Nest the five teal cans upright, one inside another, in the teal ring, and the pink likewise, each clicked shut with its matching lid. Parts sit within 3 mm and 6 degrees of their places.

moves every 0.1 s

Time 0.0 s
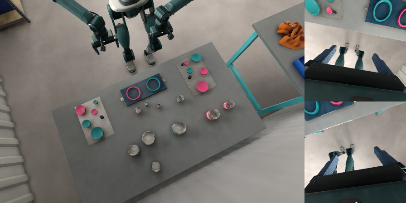C575 R433729389500600500408500461110e375644424 L510730404499600501408500462110e564675455

hold
R500503500 L500503500
R500509500e500509500 L500509500e500509500
R500517500e500518501 L500517500e500517500
R500523500e500523500 L500523500e500523500
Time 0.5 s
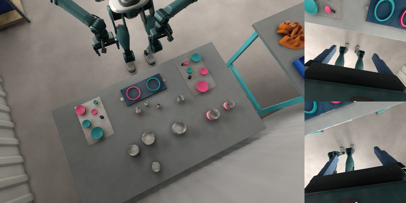C575 R433735389500600500408500461110e375648424 L510736404500600501408500462110e564679455

R500526500e501523498 L500526500e500524500
R500525500e501522498 L500525500e500523500
R500521500e500521500 L500521500e500521500
R500520500e500520500 L500520500e500520500
R500518500e499520501 L500518500e500519500
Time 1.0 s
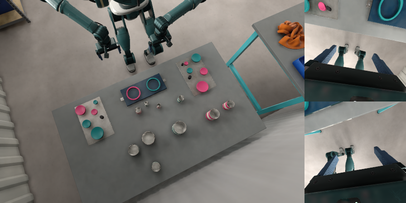C575 R433748389499600500408500461110e375660423 L510749404500600501408500462110e565692455

R500511500e499516502 L500511500e500515500
hold
R500500500
hold
hold
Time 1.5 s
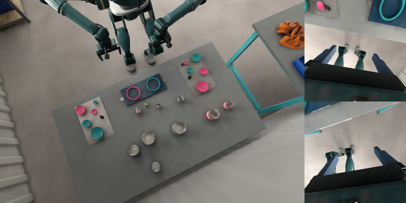C575 R433749389500600500408500461110e375663424 L510750404499600500408500462110e564695455

hold
hold
B502497499
B506494497
B509491496
B511488495
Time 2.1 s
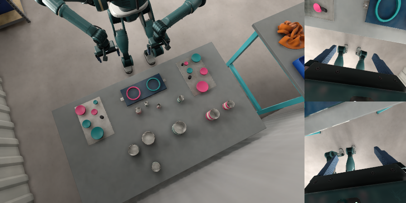C575 R431749385499600500407500462110e373663422 L507750400499600501407500462110e563695452

B514485494
B517481492
B520478491
B522476490
B524475489
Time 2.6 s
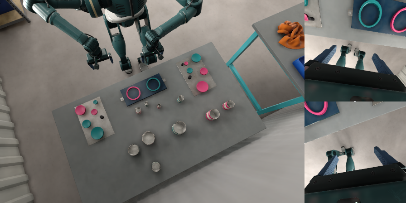C575 R421749374500600500406500465110e364663411 L498750386500600501406500465110e555695435

B526472488
B528469487
B529467486
B531466486
B532465485
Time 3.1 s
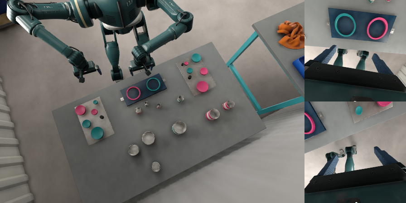C575 R403749353500600500405500470110e349664395 L480750361500600501404500471110e541695410

B533464485
L500500500 B534462484
B535461484
B536460483
B535461484
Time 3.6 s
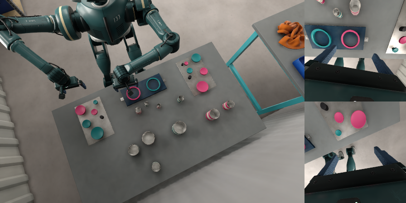C575 R381749331500600500403500476110e330664377 L458750334500600501403500477110e523695379

B535462484
B535462484
B534462484
B534463484
B533464485
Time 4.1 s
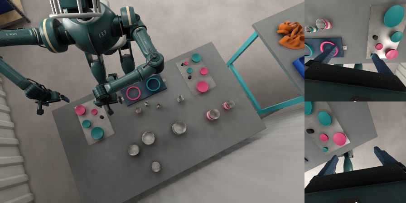C575 R360749312500600500402500482110e310664359 L438750311500600501402500482110e503695350

B532465486
B529467486
B528469486
B526472488
B524474489
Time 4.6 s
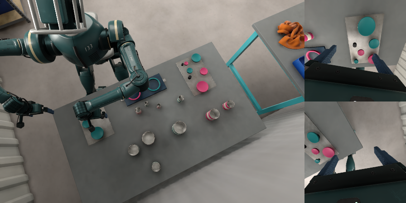C575 R340749296500600500401500487110e292664346 L417750291500600501401500487110e484695326

B522477490
B520479491
B517482493
B514484494
B511487495
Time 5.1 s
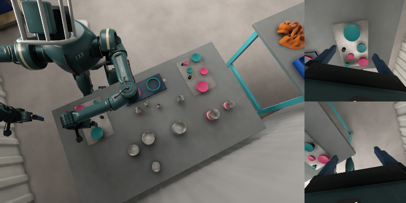C575 R326749286500600500400500490110e281664337 L403750278500600501400500491110e472695312

B508491496
B506494497
hold
hold
hold
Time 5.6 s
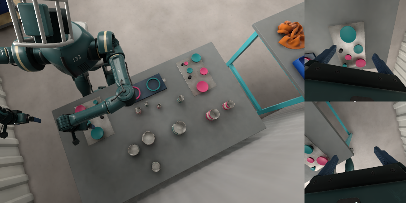C575 R323749284500600500400500491110e278664335 L401750276500600501400500491110e468696308

hold
hold
R495500503 L500501506
R490500508 L501503514
R483499514 L502508524
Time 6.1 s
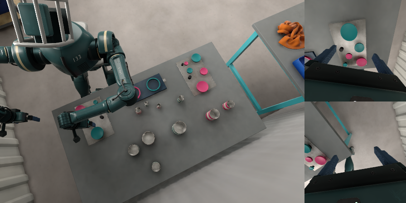C575 R320749286500600500400500491110e276664338 L401751280500600500400500491110e470696309

R476500518 L502515533500500500460
R470500522 L502521542500500500460
R467499525e474519538 L503524547500501500460
R466499526e476521541 L504525550501501500460
R467500526e481520542 L504525549501500500460
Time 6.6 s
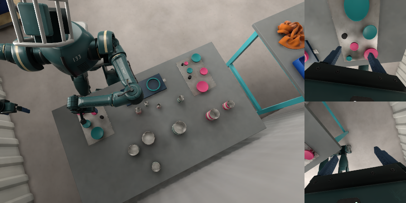C575 R303749299501600500400501491110e262674356 L403763304500600500400500492077e477699311

R470501524e490512539 L503526547500500500461
R474500520 L503525542
R479499516 L502522532
R486499511 L501517521
R493500505 L500510510
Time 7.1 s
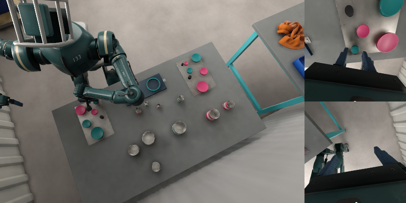C575 R292749308500600500400500491110e260676373 L404775322500600500400500492042e477705310

hold
hold
hold
L500504500
L501509500e499503500
Re500499500 L501512500e498503499
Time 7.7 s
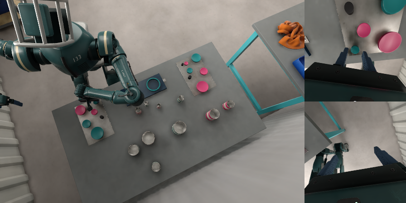C575 R292749308500600500400500491110e260676374 L404776322500600500400500492042e477707310

L500511500501501500500
L500509500
L500506500500500500500
L500502500
hold
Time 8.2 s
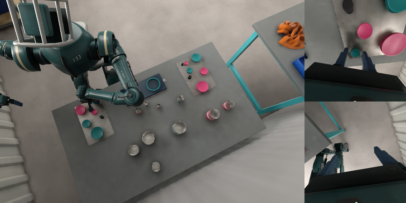C575 R292749308500600500400500491110e260676373 L404781322500600501400500492042e476709310

hold
L500500499500500500460
L500500499500500500460
L500500500500500500462
hold
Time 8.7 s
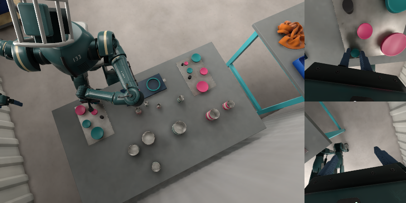C575 R292749308500600500400500491110e260676373 L404781322500600501400500492028e476709310

hold
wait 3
L503492498
L508484496
L519483491500498500500
L530485487500496500500
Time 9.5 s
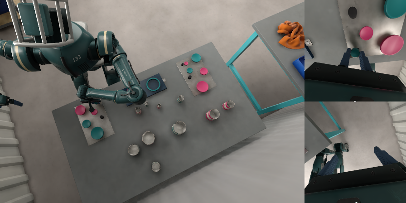C575 R292749308500600500400500491110e260676373 L408776320500600500400500491027e482706313

L541487483500495500500
L548488483500493499500
L552490485500491499500
L553492488500491500500
L554493491500490499500
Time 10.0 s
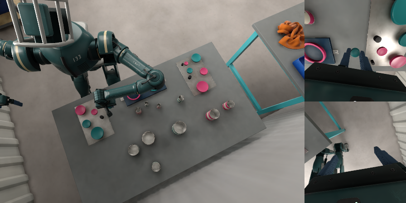C575 R292749308500600500400500491110e260676373 L431770312500600500402500479027e505704334

L555493493500489499500e528499548
L554494497500489499500
L554495500500490499500
L555495504500490500500
L554496507500491500500
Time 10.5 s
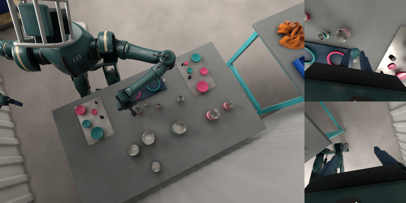C575 R292749308500600500400500491110e260676373 L461767310500600500408500460027e519707363

L551497509500492499500
L549497510501494499500
L539499510501496499500
L526501508500497499500
L513501504
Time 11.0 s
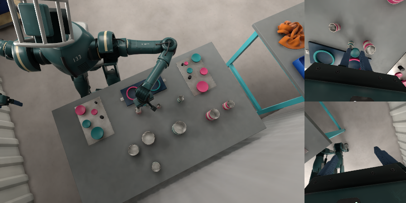C575 R292749308500600500400500491110e260676373 L487766316500600501414500449027e521711383

hold
hold
hold
L500502502
L501504503
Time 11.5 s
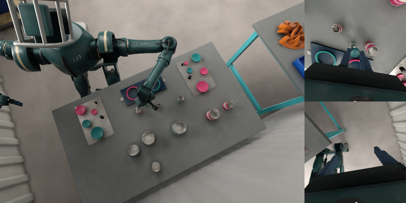C575 R292749308500600500400500491110e260676373 L488766317500600501414501449027e521712384

L502507504
L502510505
L502512504
L501511503
L501510501
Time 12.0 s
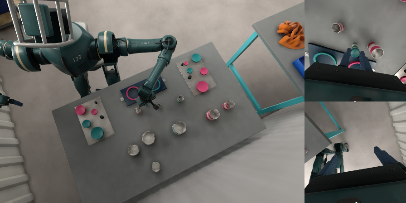C575 R292749308500600500400500491110e260676373 L489771319500600501414501449027e521712386

L500510500
L500509500
L500508500
L500508501
L500508502
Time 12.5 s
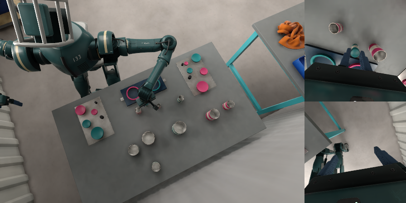C575 R292749308500600500400500491110e260676373 L489775319501600500414501449027e521713386

L500511502501500501500
L500512502
L500512502
hold
hold
L500505501
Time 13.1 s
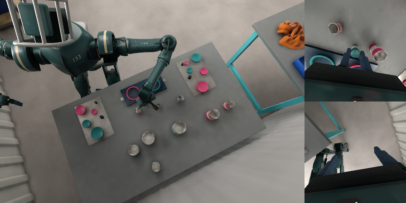C575 R292749308500600500400500491110e260676373 L489776319500600500414500449027e521713386

L500499500500500500500
L500492500
L502483500
L509476501500498500500
L517474502500496500500
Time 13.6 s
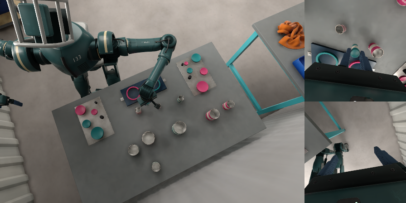C575 R292749308500600500400500491110e260676373 L492768319500600500415500448027e521713388

L529475504500493500500
L539477506501490500500
L543482507501487500500e497506514
L544487506500484499500e497507511
L543491506500483499500
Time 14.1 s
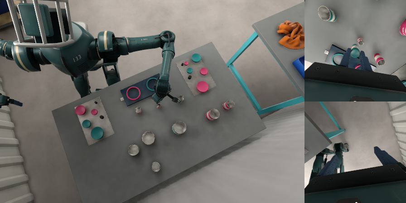C575 R292749308500600500400500491110e260676373 L514757322500600500430500429027e519715396

L543494507500484500500
L543496507500484500500
L545497507500484499500
L545499506500486499500
L541500506500488499500
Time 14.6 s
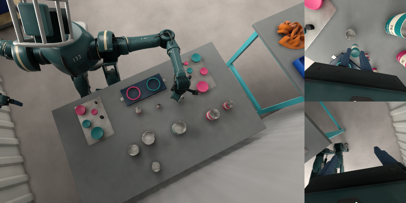C575 R292749308500600500400500491110e260676373 L538756326499600500453500412027e519715397

L533502505500491499500
L522503503500495499500
L511502501
hold
hold
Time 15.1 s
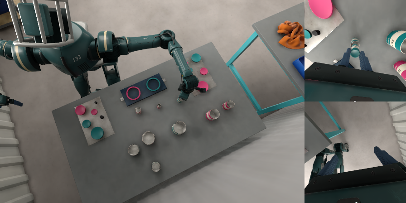C575 R292749308500600500400500491110e260676373 L546756327500600500459500409027e519714396

hold
L500501500
hold
L500502500
L500504500
L500505500
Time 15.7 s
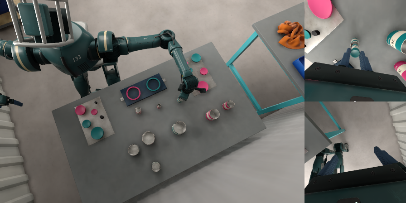C575 R292749308500600500400500491110e260676373 L546757327500600500459500409027e519714396

L500506500
L500508500e499504501
L500511500
L500518500
L500525501
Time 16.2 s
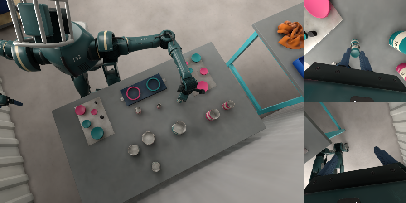C575 R292749308500600500400500491110e260676373 L546763327500600500459500409027e519715397

L500524500
L500519500
L500511500
hold
hold
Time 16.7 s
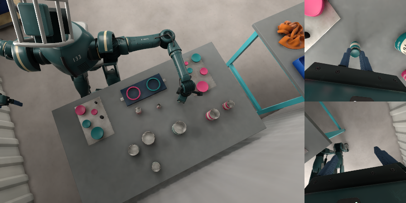C575 R292749308500600500400500491110e260676373 L546772327500600500459500409027e519715397

hold
L500499500500500500510
L500500500500500500506
L500500500
hold
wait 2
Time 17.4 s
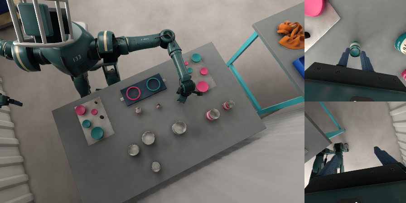C575 R292749308500600500400500491110e260676373 L546772327500600500459500409033e519715397

L501494504
L503488510500499498500
L508490522498497495500e493509523
L513495533497495492521e488514534
L516501541496493490500
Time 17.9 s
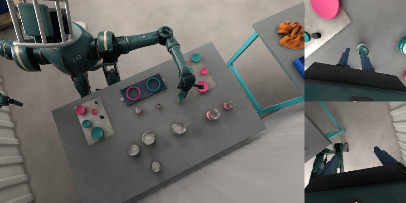C575 R292749308500600500400500491110e260676373 L550768336508600498463501407038e516718407

L517504545495491487500
L517505545496490485500
L517506543496490485500e474510538
L517508543497490485500e472512535
L517509544498490485500e471508533
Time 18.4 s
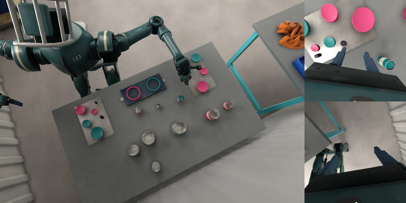C575 R292749308500600500400500491110e260676373 L559771361535594494481501402054e502724429

L517511546498491486500e471507529
L516512544498492488500e472509524
L512512534499495492500
L507512523500497495500e488498510
L503507511e495495505
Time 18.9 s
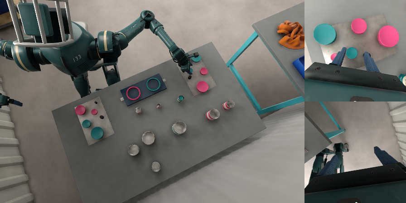C575 R292749308500600500400500491110e260676373 L566777381553585497493501400054e490726440

L501502504
hold
hold
L500505500
L501510500e503495499
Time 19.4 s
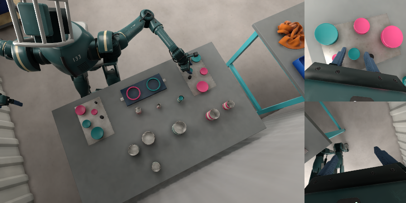C575 R292749308500600500400500491110e260675373 L567778382553585497493501400054e489726441

L501512500e504492499
L500512500e503493499
L499510500e503493499
L500506500e503493499
hold
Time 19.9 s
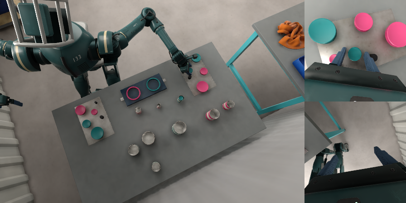C575 R292749308500600500400500491110e260676373 L567784382553585497493501400054e491722440

hold
hold
L500500500500500500460
L500500500500500500460
L500500500500500500460
L500500500500500500460
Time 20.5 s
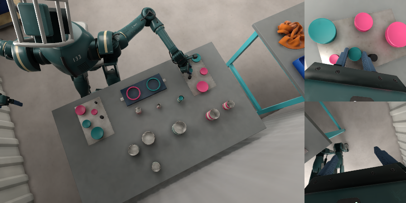C575 R292749308500600500400500491110e260676373 L567784382553585497493501400041e491722440

hold
hold
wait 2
L500492500e502489500
L500484499e503480500
L498481495e504483498
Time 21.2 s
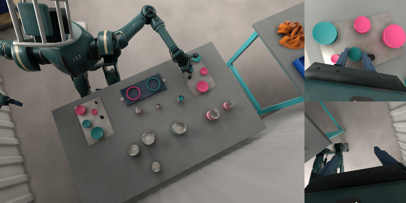C575 R292749308500600500400500491110e260675373 L567780382553585497493501400040e492717440

L496481489500501500500e504488498
L492482478500503500500e508496493
L488484467500504500500e513498488
L487487460500505500500e516497486
L484489455500507500500e519500481
